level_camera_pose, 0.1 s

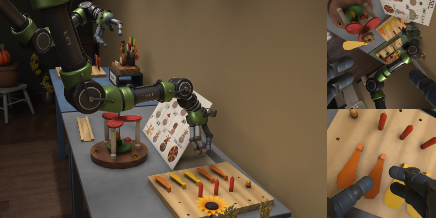R 166 552 1214, 25 87 -42, -63 -18 -76, 20, tips 0 -19 145, 12 18 146, -12 18 146. L -222 235 1662, 35 62 -71, 83 -55 -7, 70, tips 0 44 145, 12 -43 146, -12 -43 146. Base. Camera 685, 1 32 95, 100 -3 0
R542638554525587458437482424020t500500500i500500500m500500500 L444559666535562429583445493070t500500500i500500500m500500500 B500500500

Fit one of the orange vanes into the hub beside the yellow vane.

R553647551520587454436476427020m500499500 Lt500501500
